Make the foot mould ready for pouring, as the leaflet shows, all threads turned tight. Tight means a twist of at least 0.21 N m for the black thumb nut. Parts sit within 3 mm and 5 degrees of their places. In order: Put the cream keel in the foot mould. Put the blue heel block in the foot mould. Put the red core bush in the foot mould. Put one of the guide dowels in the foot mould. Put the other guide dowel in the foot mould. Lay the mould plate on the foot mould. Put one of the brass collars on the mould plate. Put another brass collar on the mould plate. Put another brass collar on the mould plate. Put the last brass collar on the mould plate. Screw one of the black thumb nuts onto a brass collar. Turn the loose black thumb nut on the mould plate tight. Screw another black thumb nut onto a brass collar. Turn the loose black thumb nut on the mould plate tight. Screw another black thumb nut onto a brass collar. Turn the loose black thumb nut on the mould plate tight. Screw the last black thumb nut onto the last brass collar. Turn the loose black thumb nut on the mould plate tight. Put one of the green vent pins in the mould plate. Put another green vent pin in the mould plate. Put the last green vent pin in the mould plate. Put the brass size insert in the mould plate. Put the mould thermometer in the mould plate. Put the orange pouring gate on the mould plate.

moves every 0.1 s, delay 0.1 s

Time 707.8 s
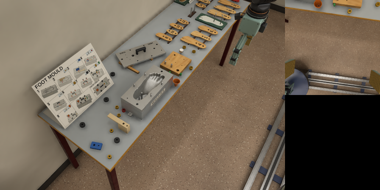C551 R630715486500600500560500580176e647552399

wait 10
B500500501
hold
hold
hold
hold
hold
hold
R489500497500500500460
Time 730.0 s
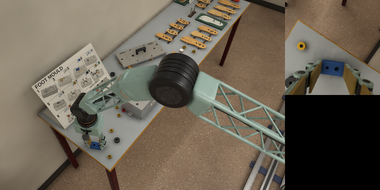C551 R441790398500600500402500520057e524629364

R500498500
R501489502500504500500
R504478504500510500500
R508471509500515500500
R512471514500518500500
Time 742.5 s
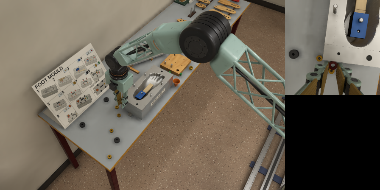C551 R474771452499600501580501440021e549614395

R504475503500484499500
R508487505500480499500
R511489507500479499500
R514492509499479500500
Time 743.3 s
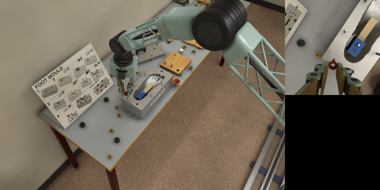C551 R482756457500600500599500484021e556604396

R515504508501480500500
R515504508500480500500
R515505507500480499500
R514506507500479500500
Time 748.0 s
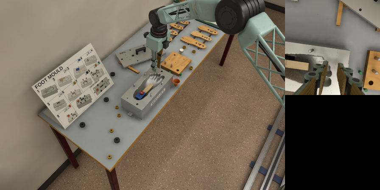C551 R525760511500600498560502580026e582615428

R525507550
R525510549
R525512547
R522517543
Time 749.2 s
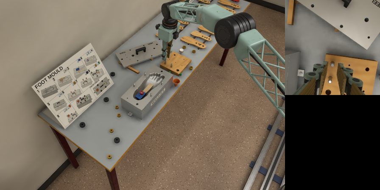C551 R543773547500600499560501580026e594649448

R499516500
R499518500
R499513500
R500509500
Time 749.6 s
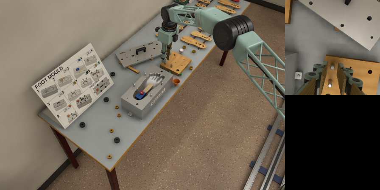C551 R543778547500600499560501580026e593652449

R500510500
R500507500
R500504500
R500503500
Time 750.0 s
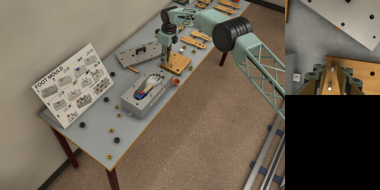C551 R543781547500600499560500580026e593655449

hold
hold
hold
R500500500501500500474
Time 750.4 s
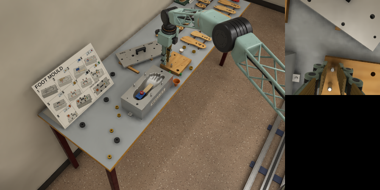C551 R543782547500600500560500580026e593655449

hold
R500500500500500500500
hold
hold
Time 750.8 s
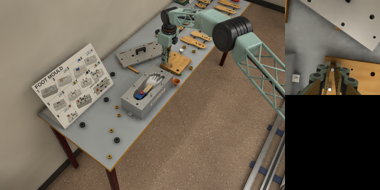C551 R543782547500600500560500580011e593654449

hold
R500499500
R500490500
R500479499
R499465498
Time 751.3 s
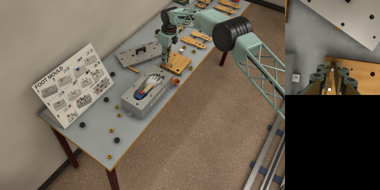C551 R543781547500600500560500580010e593653449

R498459495
R496456486
R494459476499501499500
R491466465
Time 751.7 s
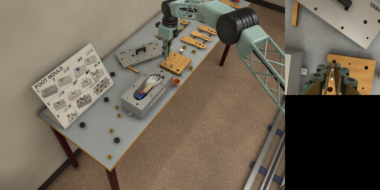C551 R542766545499600501560500580010e594640446

R489474458499501499500
R488482454
R487487453
R488494455
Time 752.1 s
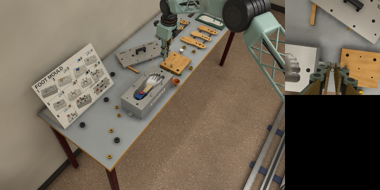C551 R538755529500600502561499579010e592618435

R490502462
R493509475498501500500
R496514487
R499510495
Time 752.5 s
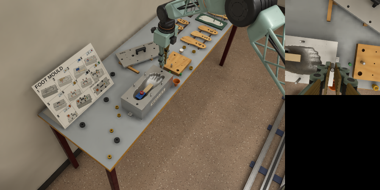C551 R534754513500600502562499579010e588608427

hold
R500500500
hold
hold
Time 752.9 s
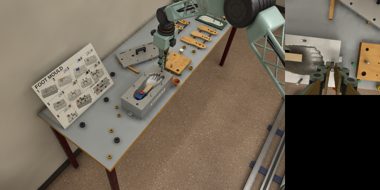C551 R534757512500600500562500578010e588609428

hold
R499501500
R499502500
R499503500
R500503500
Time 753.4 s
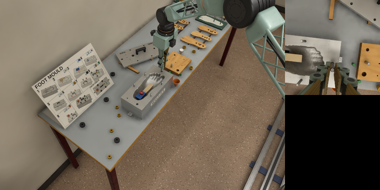C551 R534757512500600500562500578010e588609428

R500505500
R500506500
R500506500
R500508500
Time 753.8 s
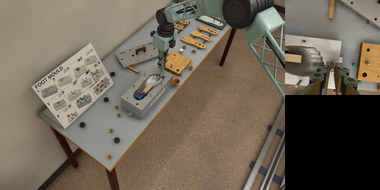C551 R534759512500600500562500578010e587610428

R500508500
R500507500
hold
hold
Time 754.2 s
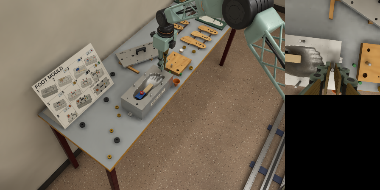C551 R534760512500600500562500578010e587611429

hold
R500503499
R500501499500500500510
hold
hold
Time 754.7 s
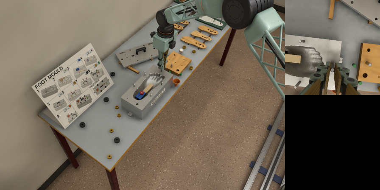C551 R534760512500600501562500578010e587611428

R500500500
R500498501
R500493501
R500489500
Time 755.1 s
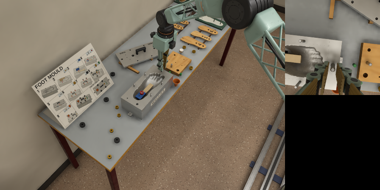C551 R534760512500600500562500578021e587611428

R500487500
R500490500
R500495500
hold
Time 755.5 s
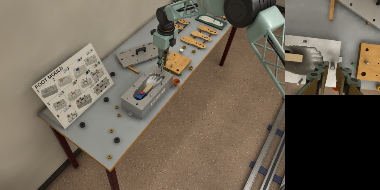C551 R534756512500600501562500578021e588608427

hold
R500500500
R500499500500500500479
hold
R500500500
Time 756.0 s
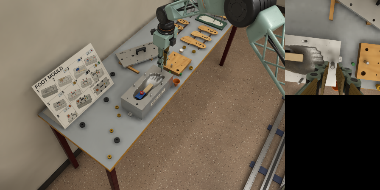C551 R534755512500600500562500578021e588608427

hold
hold
hold
hold
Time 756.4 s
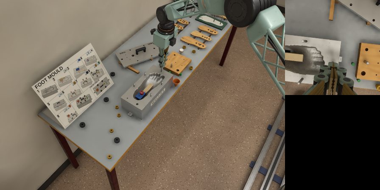C551 R534755512500600500562500578000e588608427

R500502500
R500504500
R500506500
R500508500
R500509500
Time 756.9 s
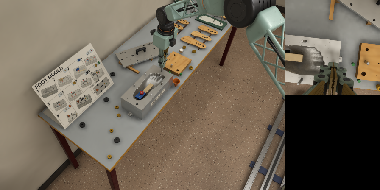C551 R534756512500600500562500578000e588609428

R501511500
R501514499
R501517499
R500517499
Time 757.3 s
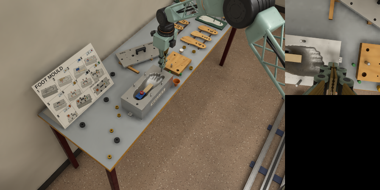C551 R534759512500600501562500578000e588610428

R500517500
R500514499
R500501500
hold
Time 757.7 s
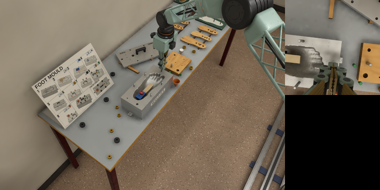C551 R534761512500600501562500578000e587611429

hold
hold
hold
R503493505
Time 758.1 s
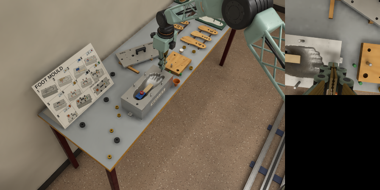C551 R534761512500600501562500578000e587611429

R508487512
R517491524
R525505534499500500500
R529519540
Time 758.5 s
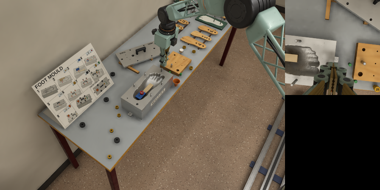C551 R537757517500600501562499578000e590611430

R529523541500500500526
R526525538
R523525533
R516523523
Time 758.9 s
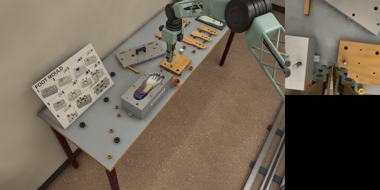C551 R548765533500600499562501578009e596625441

R510519514
R504512506
hold
hold
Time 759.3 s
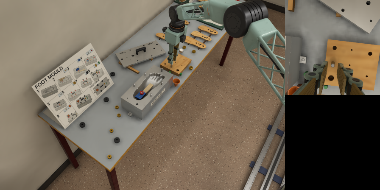C551 R553773540500600499562501578026e599634446

hold
R500508500
R500516500
R500518500
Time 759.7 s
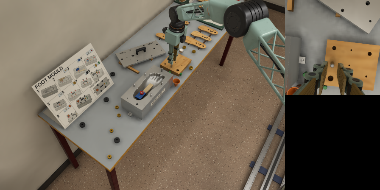C551 R553774540500600500562500578026e598634446

R499513500
R500508500
R500509500
R500507500
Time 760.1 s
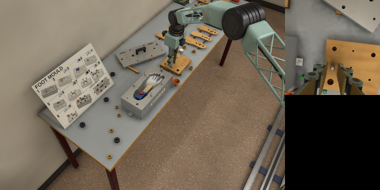C551 R553780540500600500562500578026e598637447

R500504500
R500503500
R500503500
hold
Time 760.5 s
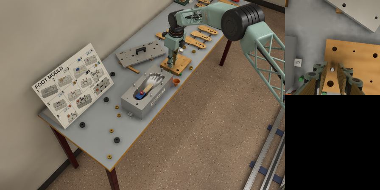C551 R553782540500600500562500578026e598639447

hold
hold
R500500500500500500474
hold
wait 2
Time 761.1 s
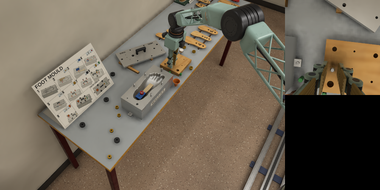C551 R553782540500600500562500578025e598639447

hold
hold
R500493500
R500482500
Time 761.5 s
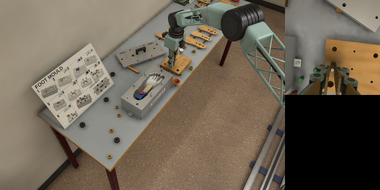C551 R553782540500600500562500578010e598639447

R499467499
R498457497
R495450492
R491448486
